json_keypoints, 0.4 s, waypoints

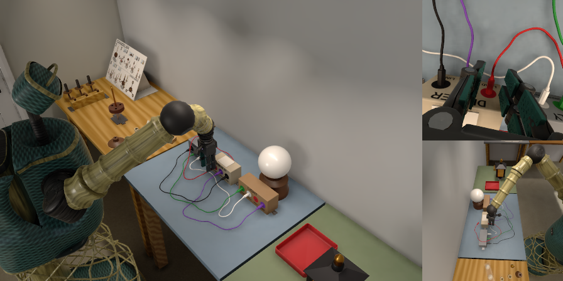R 706 1 83, 1 0 -100, -18 98 0, 34. Camera 212 -1362 1335, 28 74 -61, 92 -39 -6
{"arm": {"points": [705.6, 1.1, 203.4, 711.2, -25.5, 83.4, 701.6, 28.1, 83.4]}}

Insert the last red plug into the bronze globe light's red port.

{"arm": {"points": [706.1, 2.5, 258.6, 701.6, -24.2, 138.6, 712.1, 29.1, 138.7]}}
